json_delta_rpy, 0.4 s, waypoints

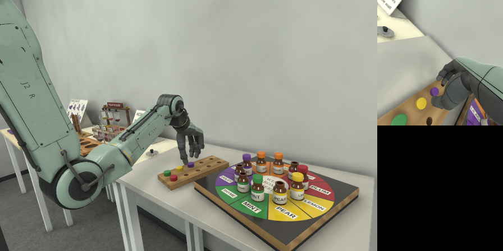R 453 361 61, 0 0 -100, 67 74 0, 48, tips 19 23 149, 31 90 150, 8 90 150, -13 49 80. Base. Camera 307 -401 384, 19 95 -24, 97 -22 -8

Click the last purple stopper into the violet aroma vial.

{"arm": {"position": {"x": 0.1, "y": -0.2, "z": -1.7}, "rotation": {"roll": 0.1, "pitch": 0.0, "yaw": 0.0}, "thumb": {"thumb_x": -0.1, "thumb_y": -0.1, "thumb_z": 0.1}, "index": {"index_x": 0.0, "index_y": 0.2, "index_z": 0.0}, "middle": {"middle_x": 0.0, "middle_y": -0.5, "middle_z": 0.0}, "ring": {"ring_x": 0.0, "ring_y": 0.2, "ring_z": -0.5}}}
